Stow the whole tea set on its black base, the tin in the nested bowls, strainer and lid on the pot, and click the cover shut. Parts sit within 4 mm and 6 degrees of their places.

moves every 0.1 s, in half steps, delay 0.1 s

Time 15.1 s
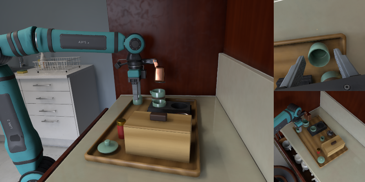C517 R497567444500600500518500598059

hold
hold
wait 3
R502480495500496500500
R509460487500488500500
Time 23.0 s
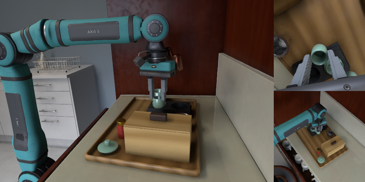C517 R516553403500600500414500551034

R507488563500458500500
R506494557500462500500
R505500544500472500500
R503502531500480500500
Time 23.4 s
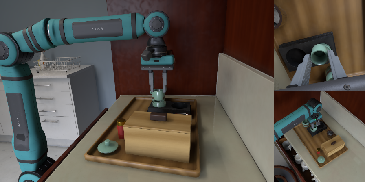C517 R518551414500600500404500527034

R501502517
R499500507502494499500
hold
R497498499
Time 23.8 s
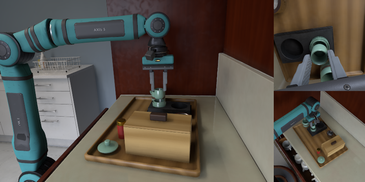C517 R519552419500600500402500518034

hold
hold
R497504499
R498510501
R498516501
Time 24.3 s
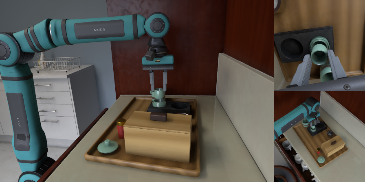C517 R519552418500600500402500518034

R498520501
R499524498
R499528498
R497532499
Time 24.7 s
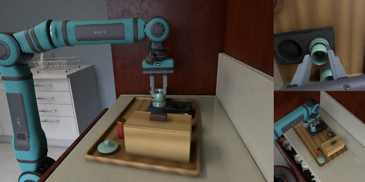C517 R519556419500600500402500518034

R497532499
R498524501
R498514501
hold
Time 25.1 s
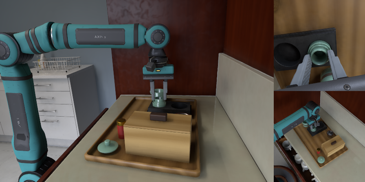C517 R519561418500600500402500518034

hold
R497500499
hold
hold
R497500499498500501511
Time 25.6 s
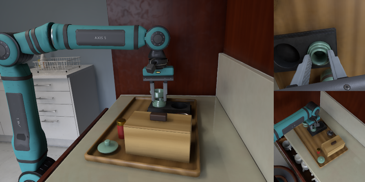C517 R519562418500600500402500518034

hold
hold
hold
R497490497
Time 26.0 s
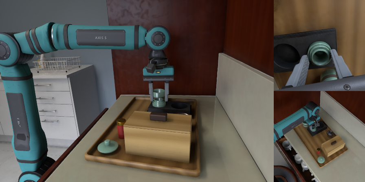C517 R519562418500600500402500518045

R492476493500496500500
R480464476502488499497
R462462456502476499500
R449468435500466500500
